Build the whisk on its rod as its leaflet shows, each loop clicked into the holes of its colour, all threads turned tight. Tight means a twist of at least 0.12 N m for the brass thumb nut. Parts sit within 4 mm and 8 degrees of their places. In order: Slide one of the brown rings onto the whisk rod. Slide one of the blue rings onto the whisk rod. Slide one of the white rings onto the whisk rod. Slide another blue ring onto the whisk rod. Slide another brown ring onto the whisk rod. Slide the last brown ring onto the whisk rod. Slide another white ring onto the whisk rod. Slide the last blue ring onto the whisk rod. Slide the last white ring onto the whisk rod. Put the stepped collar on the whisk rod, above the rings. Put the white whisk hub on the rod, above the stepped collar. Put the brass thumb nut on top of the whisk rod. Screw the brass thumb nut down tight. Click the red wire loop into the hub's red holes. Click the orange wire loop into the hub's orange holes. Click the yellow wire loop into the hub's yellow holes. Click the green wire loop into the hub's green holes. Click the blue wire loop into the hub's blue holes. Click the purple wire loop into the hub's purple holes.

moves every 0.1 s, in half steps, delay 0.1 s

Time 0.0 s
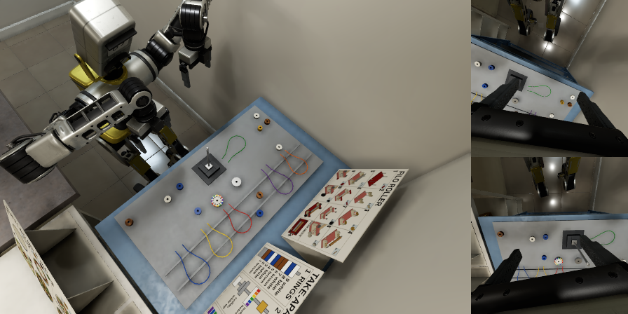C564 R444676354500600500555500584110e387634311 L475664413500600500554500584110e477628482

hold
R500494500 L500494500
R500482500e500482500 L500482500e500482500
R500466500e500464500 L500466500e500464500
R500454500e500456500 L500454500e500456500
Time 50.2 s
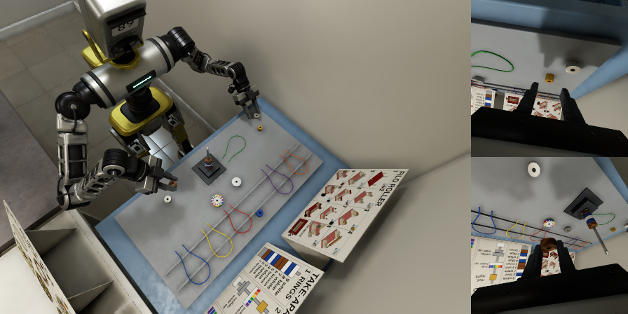C564 R462695327561579506489501599027e382701309 L537731424547571448574500567042e461724495

R557466595502450498500 L509506528e479500504
R560474591502458498500 Le494500499
R564486580500470500500 L500500500
R563498563500482500500
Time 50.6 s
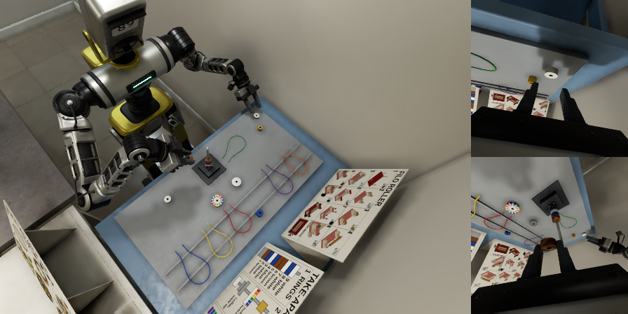C564 R475688347554579528454500589027e402696311 L539732429551570450570500571042e458724496

R554506545500490498500
R541510530
R523506517
hold
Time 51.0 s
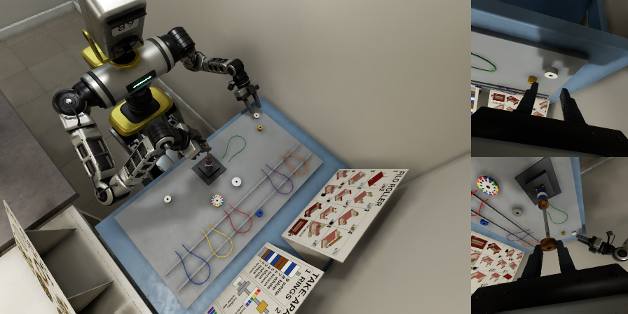C564 R486690357552579532448500586027e411695315 L538732429551570450570500571042e458724496

hold
hold
hold
R500512500
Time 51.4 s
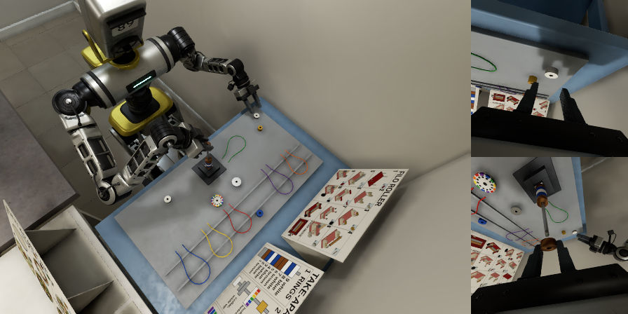C564 R487689357553579532449500586027e411695315 L538732429551570450570500571042e458724496

R500526500
R500534500
R500540500 L500504500
R498558500 L505514495
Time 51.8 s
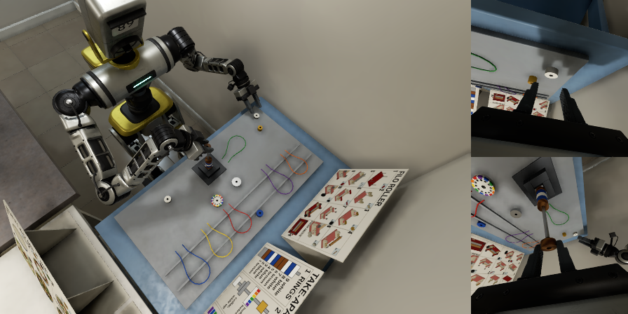C564 R487695357553579532449500586027e407699316 L538732429551570450570500571042e458724496

R498574498 L510526490
R500576498 L512534488
R500568500 L511536488
R500550500 L508526491
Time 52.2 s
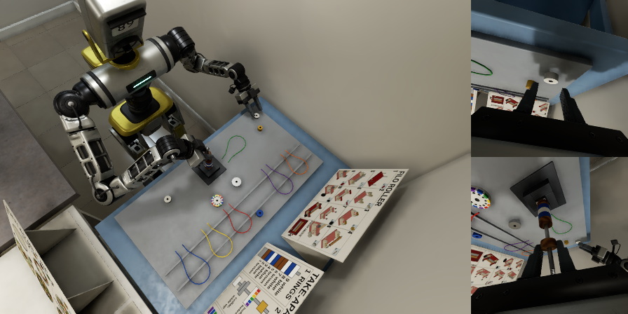C564 R487711357553579532448500586027e400707318 L541738427551570450570500571042e458726494

R500530500 L503516496
R500514500 L500508500
hold
hold
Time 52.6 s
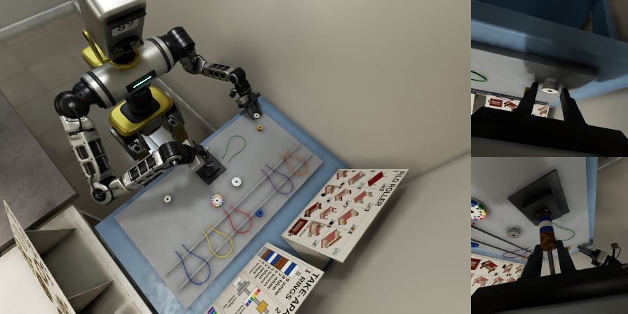C564 R487717357553579532449500586027e398709319 L541741426551570450570500571042e457726493

R500500500500500502515 L500500500500498500460
L500500500500498500460
L500500500500500500466
hold
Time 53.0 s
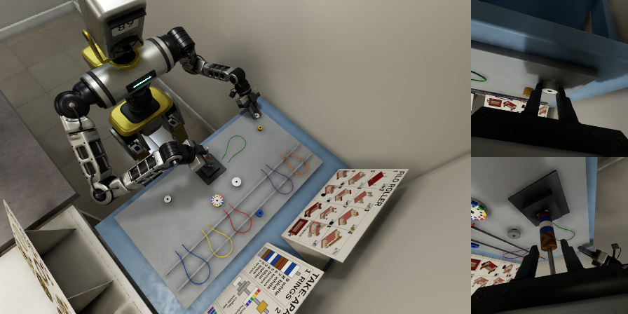C564 R486717357552579532449500586042e399709319 L541741426551570451570500572027e457726493

hold
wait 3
R480492488 L498474498
R458482474 L498446491500504500500
R443478460500506500500 L490428466500514502500
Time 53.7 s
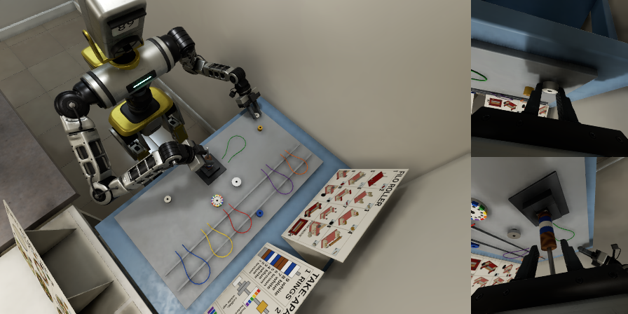C564 R484715355552579531449500586042e395708317 L541737426551570450570500572027e460725494

R439482447500514500500 L482424435500522502500
R459500437500532500500 L474430411500530500500
R485518432500552500500 L470440401500536500500
R495528430500560500500e465518512 L467444398500538500500e597486450
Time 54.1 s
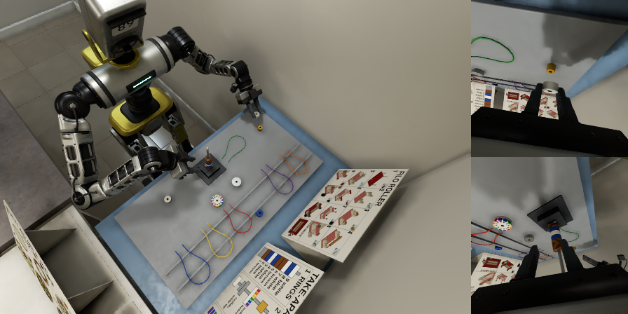C564 R473714343558579521466500594042e381708314 L536722411541570442582500557027e481723489

R495530432500560500500 L461444399500540500500e591484438
R486530438500562500500 L449442405500540500500e584478435
R475528448500562500500 L439440415500542500500e575476431
R463528458500560500500 L427440425498542502500e562478424
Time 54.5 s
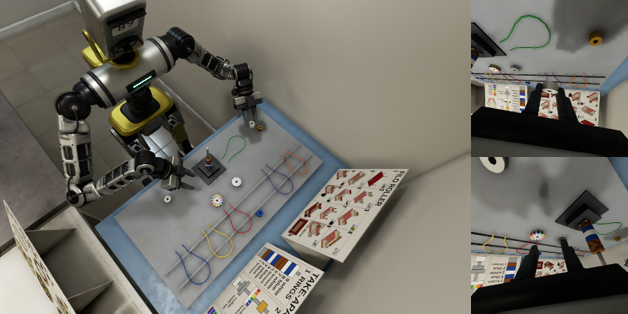C564 R471720328561579493512500599042e375712317 L526709389522571433595499530027e500718474

R451528468498560500500 L415440433498542502500e552478421
R441530478498562500500 L407440443500542500500
R433530487500562500500 L404440451500540500500e548460430
R426528494500560500500 L404446449498538502500e542456431
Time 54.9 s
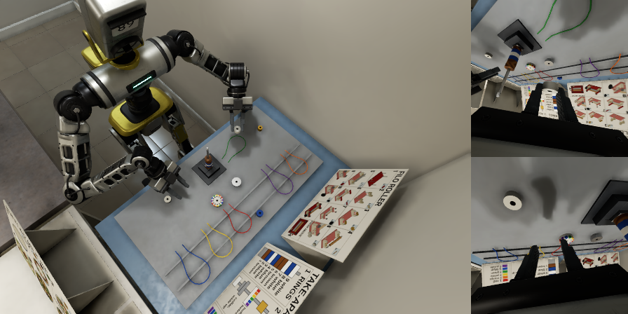C564 R459727322551579465556500583042e369718323 L507696375500571430600499499027e511711458

R425526498500558502500 L409456446500534502500e536454430
R441522499500546502500 L423476436500524502500e518466426
R460516498500532500500 L440492431498514502500
R478508500500518500500 L457502439498508502500
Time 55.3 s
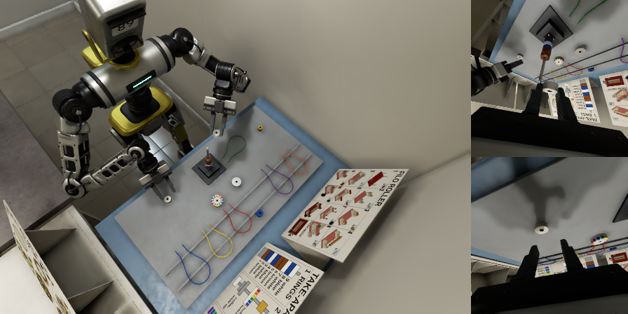C564 R445732321534579449583500555042e365721329 L489688363485571431597499478026e515704441

L473508452
L489506473
L498502491
hold
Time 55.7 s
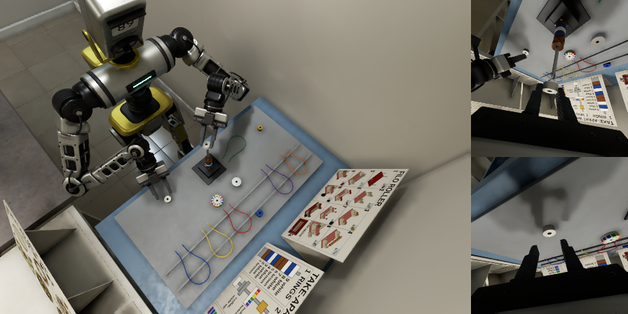C564 R443732321531579447586500551042e365722329 L484689354483571431597500475026e514704435

hold
L502512498
L503522496
L502530498
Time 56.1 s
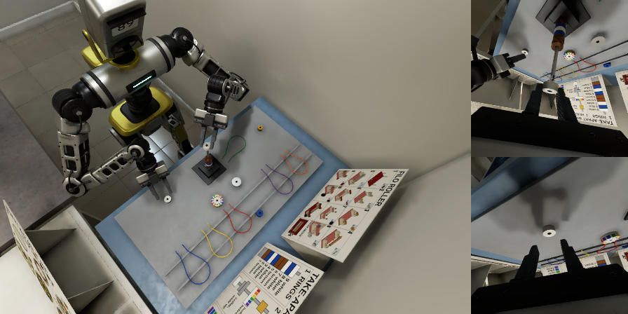C564 R443732321531579447586500551042e365722329 L484692354483570431597500476026e513706437

L502534500
L500550500
L500572502
L500588498
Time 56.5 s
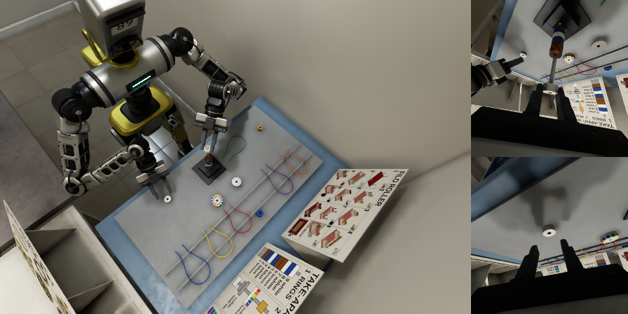C564 R443732321531579447586500551042e365722329 L484702354483570431597500476025e510711444

L500562498
L500542502
L500526500500500500517
L500512500
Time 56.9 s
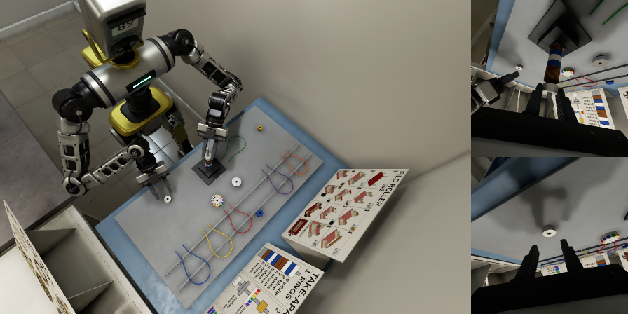C564 R443732321531579447586500551042e365722329 L484713354483570431597500475037e507715449

hold
hold
hold
hold
L506492520
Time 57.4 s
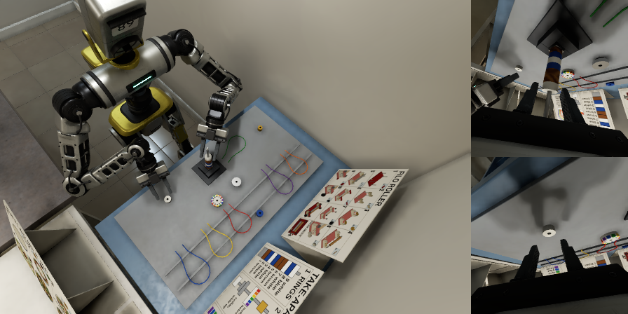C564 R443732321531579447586500551042e365722329 L484713354483570431597500475042e507715450

L512484543
L524476556502496500500
L536474548502488500500e511486539
L552484494502474500500e506494489
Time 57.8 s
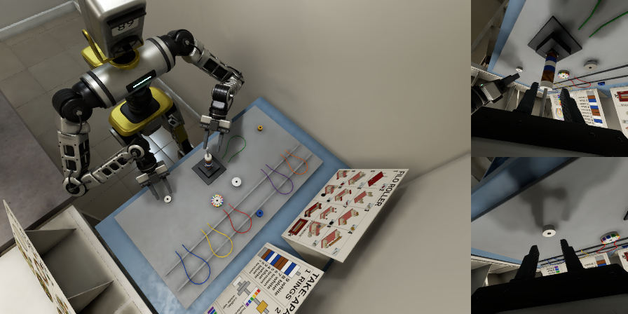C564 R443732321531579447586500551042e365722329 L490708364486571431598500480042e510713458

L567494438504462501500e505496434
L573500410506458501500
L571506408506456501500
L570514412506456501500
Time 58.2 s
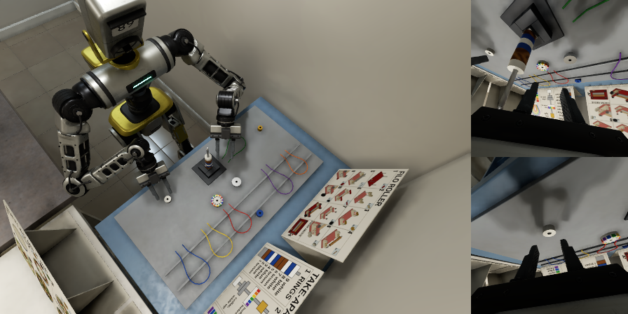C564 R443732321531579447586500551042e365722329 L505708347506574433599501510042e510711442

L570522414504456501500
L567534415504456501500
L565544419504458501500
L562552422504460501500
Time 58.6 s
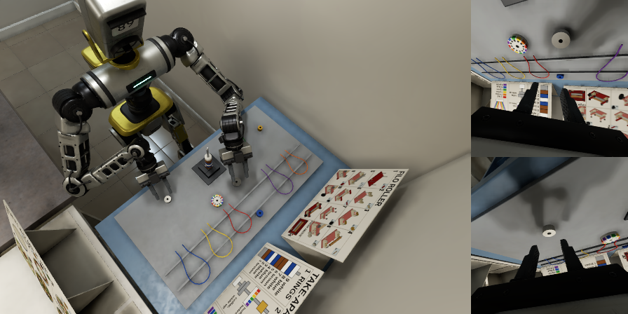C564 R443732321531579447586500551042e365722329 L520715329526576441591502542042e507708425

L560558424504462499500
L557558426502464498500
L554556431502466500500
L541544449502472500500
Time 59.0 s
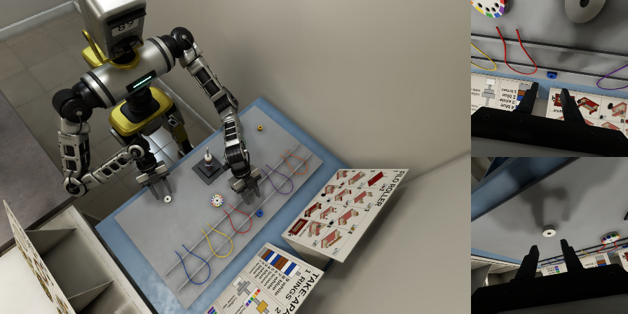C564 R443732321531579447586500551042e365722329 L533728313540578453576501565042e499702408

L527530465502482498500
L514514482500492498500
L503504494
hold
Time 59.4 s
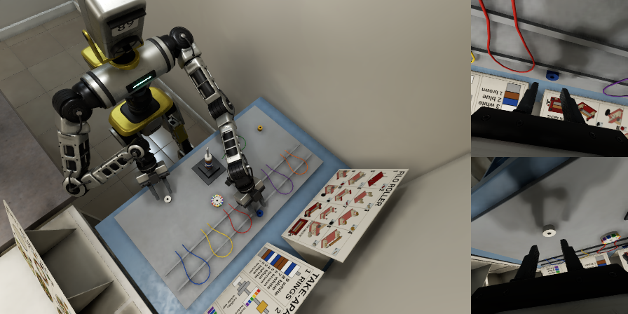C564 R443732321531579447586500551042e365722329 L537732308544579457570500572042e496697402

hold
hold
hold
L507514495500498500500
L514530492
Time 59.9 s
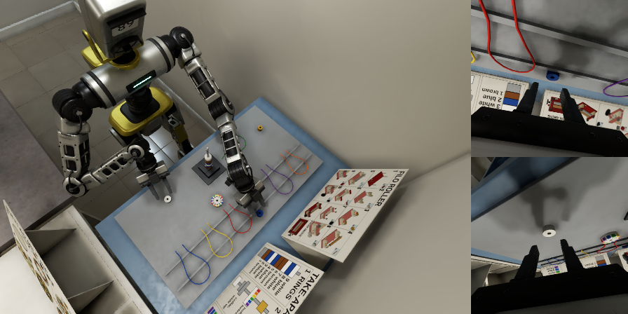C564 R443732321531579447586500551042e365722329 L537733308544579457570500572042e495697401

L516536491
L514534491
L509526494500500500500
L505516497
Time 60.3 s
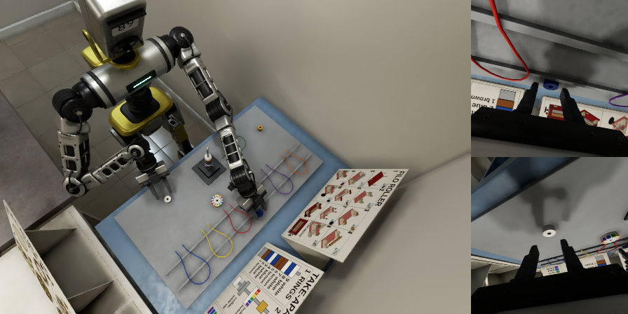C564 R443732321531579447586500551042e365722329 L540741306545579457569500572042e493695398

hold
L500502500
L500500500500500500460
L500502500500500500460
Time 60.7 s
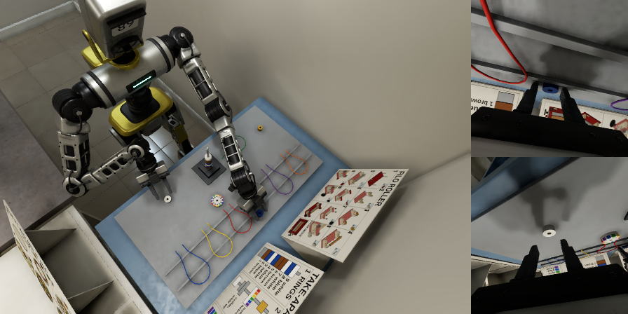C564 R443732321531579447586500551042e365722329 L540742306545579457569500572027e493694398

L500500500500500500473
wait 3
L500474502
L497448506500502500500
L484436519500512500500
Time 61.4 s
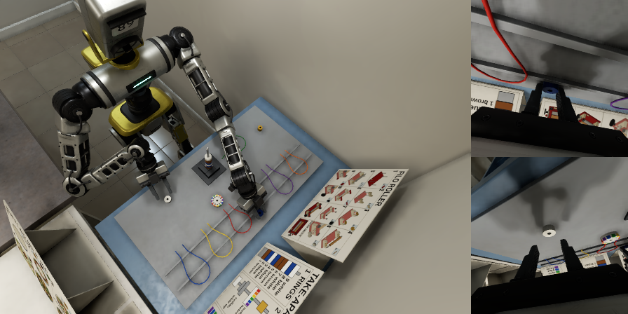C564 R443732321531579447586500551042e365722329 L540737306545579457570500572027e495695399

L473434533500520500500
L464434548500526500500e541528559
L451436562502534502500
L443438572502542502500
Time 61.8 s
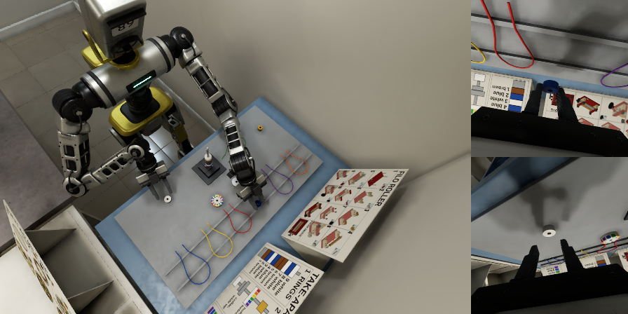C564 R443732321532579447586500551042e365722329 L533723315537578450580500559027e503702412

L440438576502544500500
L438436578502546500500
L436436577500546502500
L438436580500546502500
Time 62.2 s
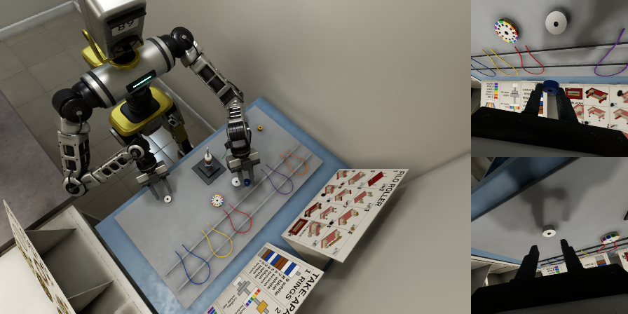C564 R443732321531579447586500551042e365722329 L520708332518579441596500529027e510705426

L438434580502546500500
L436436579502544500500
L430438576502544500500e534468537
L425448561502540502500e542452537
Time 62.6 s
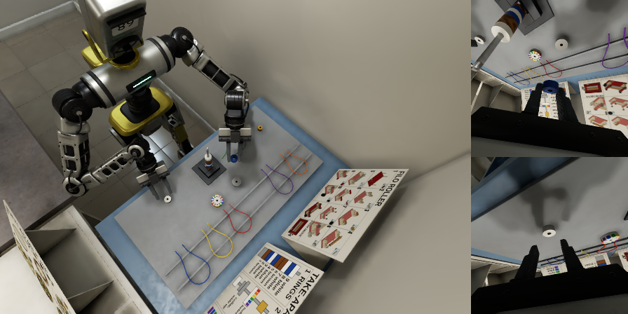C564 R443732321531579447586500551042e365722329 L506694349498579438600499496027e516701435

L416468533502530502500e523464509
L416488504500520502500
L431500487
L454506483
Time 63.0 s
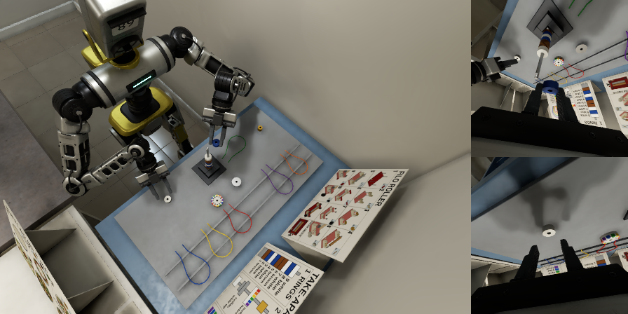C564 R443732321531579447586500551042e365722329 L488689355486579440597500477027e518697433

L480504490
hold
hold
L500510502
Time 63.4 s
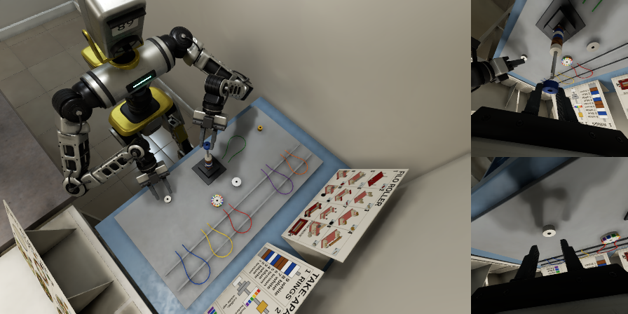C564 R443732321531579447586500551042e365722329 L484689353485579440597500476027e517697431

L500522502
L500528500
R502502498 L502530500
R505514495 L500542500
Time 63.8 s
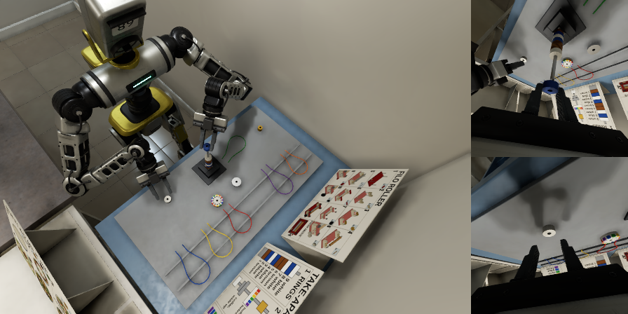C564 R443732321531579447586500551042e365722329 L484694353485579440597500477027e516701434

R508528491 L500556500
R509536487 L500558500
R511536488 L500550502
R507526493 L500536500
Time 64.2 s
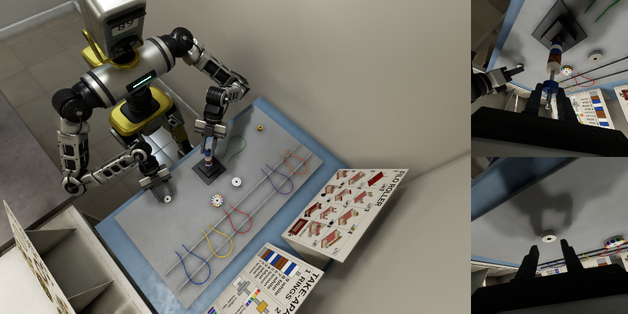C564 R445738319531579447586500551042e363722331 L484706354485579440597500476027e513707441

R502516498 L500524500
R500508500
hold
L500500500
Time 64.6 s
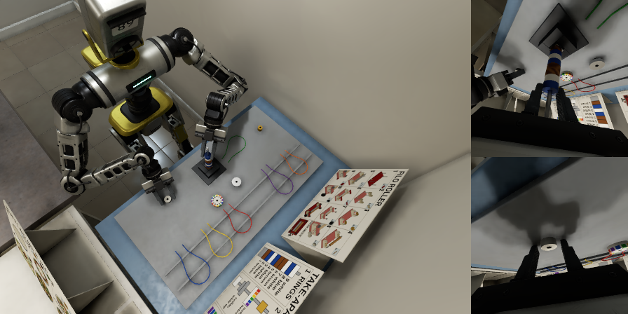C564 R446742318531579447586500551042e362722331 L484710354485579440597500476027e513708442

R500500500500500500460 L500500500500500500515
R500500500500500500460
R500500500500500500473
hold
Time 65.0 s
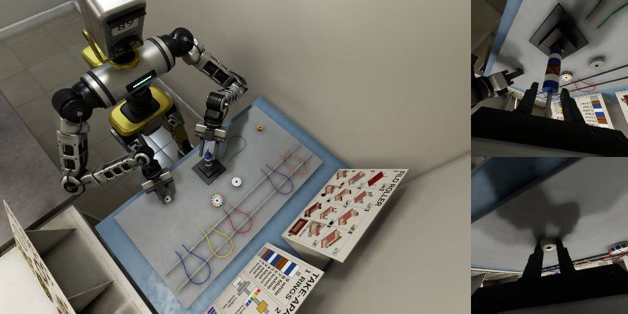C564 R446742318531579447586500551025e362722331 L484710354485579440597500476042e513708442

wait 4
R502478500 L506492522
R506452501500496500500 L512484543
R524430503500484500500 L521478561500502500500
R544418503500470500500 L535476562
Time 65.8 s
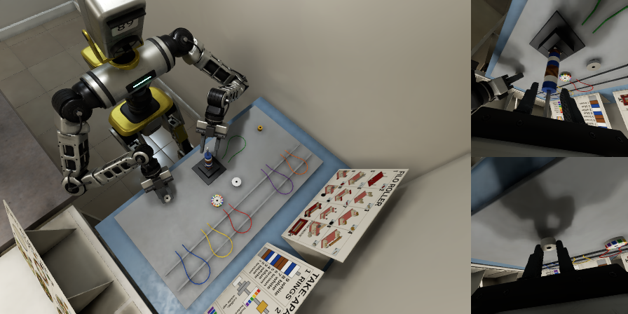C564 R447735319533579448584500554025e367721328 L486707360485579440597500476042e515706450

R564420506500456500500 L562486526498506502500
R578426509500446500500 L588498487493512503500
R577430515500442500500 L600504467491514504500
R568432526502442500500 L599504460491512502500
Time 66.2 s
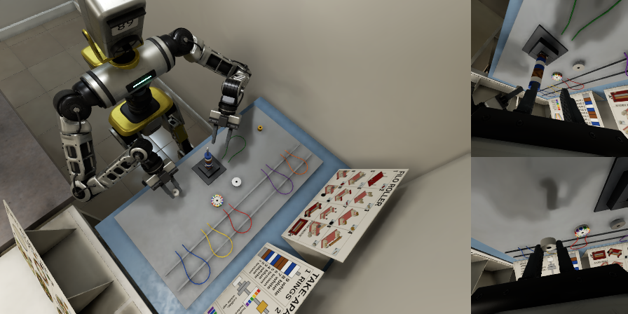C564 R461717320549579463560501580025e381715320 L502705363480576438595501470042e517703457

R554432539500442500500 L595504461491512502500
R539430552500442500500e545460470 L591504463491512502500
R524430566500440498500e532442461 L573504471494508501500
R514432576502442500500e526432458 L549502481496506499500
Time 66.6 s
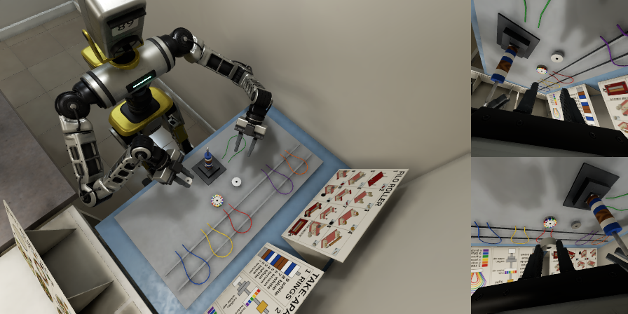C564 R472702330560579488519501598025e391705313 L522706355472572436592501461042e519701450

R513438582502446500500e541442475 L524500490498502500500
R520448583502450500500e551452490
R538470575502462500500e555458499 L500502500
R552488559500478500500e557474509
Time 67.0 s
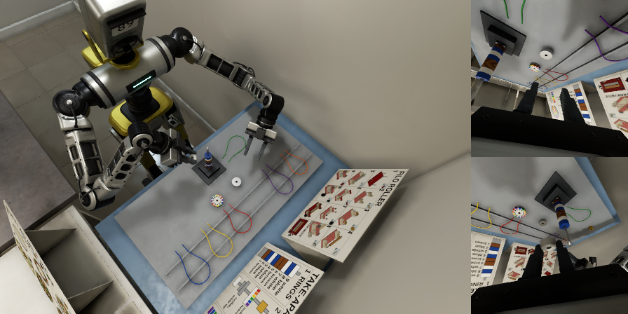C564 R477689348560579512480500598025e402693310 L527706353471571436591500460042e519700449

R551502541500490500500
R542508526
R522506512
hold
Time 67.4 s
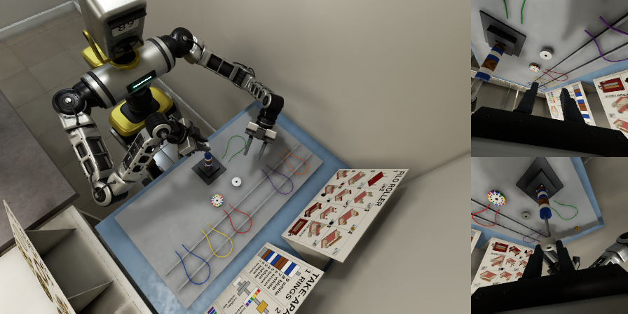C564 R487689356558579517472500596025e411692313 L527706353471571436592500460042e519700449

hold
hold
hold
R500512500
R500526500
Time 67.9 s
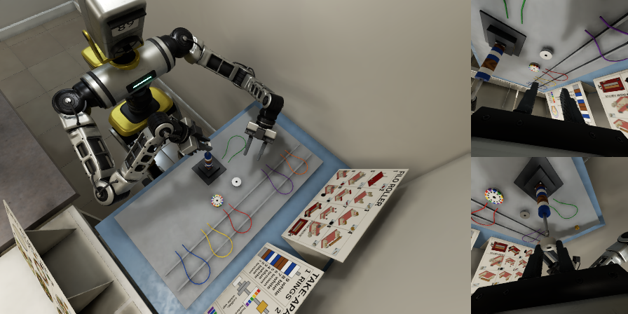C564 R487690356559579517473500596025e410692313 L527706353472571436592500460042e519700449

R500534500
R500538500
R500550500
R500556500
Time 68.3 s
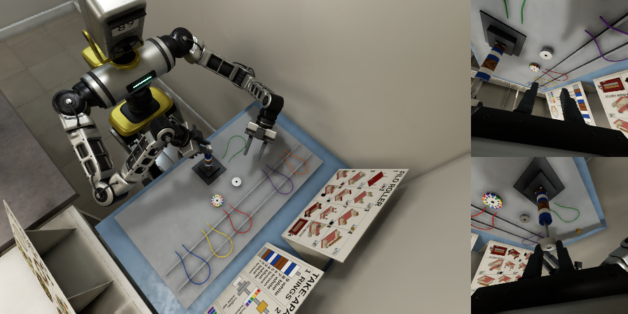C564 R487698356559579517473500596025e406698314 L527706353472571436592500460042e519700449

R500546500
R500530500500500500517
R498514500
hold
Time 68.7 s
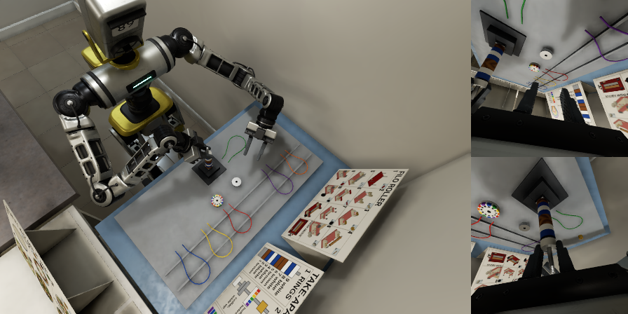C564 R487707356559579517473500596039e403702315 L527706353471571436592500460042e519700449

R500500500
hold
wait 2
R481492494 L492518490502486500512
R458484488500500500521 L481538480504470499500
